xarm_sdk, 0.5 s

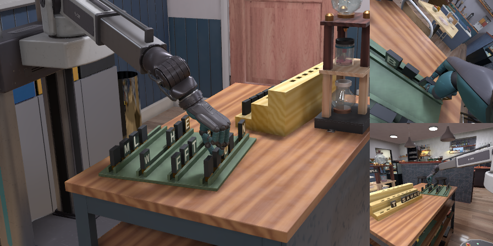R 737 -381 68, -5 0 -100, 100 6 -5, 0, tips 15 40 121, 16 63 122, 6 36 85, -8 30 75, -17 31 66. Camera 1322 -1745 664, -42 85 -33, 90 42 -5
arm.set_servo_cartesian([737.3, -381.2, 68.2, -177.2, -0.1, 93.4])
arm.set_gripper_position(0)
arm.move_thumb(15.5, 40.3, 121.4)
arm.move_index(15.6, 63.0, 122.2)
arm.move_middle(6.2, 35.6, 84.7)
arm.move_ring(-8.3, 30.4, 74.8)
arm.move_little(-17.2, 31.4, 66.1)

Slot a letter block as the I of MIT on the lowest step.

arm.set_servo_cartesian([737.4, -380.6, 77.1, -177.2, -0.1, 93.4])
arm.move_thumb(17.2, 54.8, 115.2)
arm.move_index(17.5, 49.7, 118.7)
arm.move_middle(7.1, 32.9, 79.1)
arm.move_ring(-8.1, 28.4, 67.5)
arm.move_little(-16.5, 31.1, 58.1)
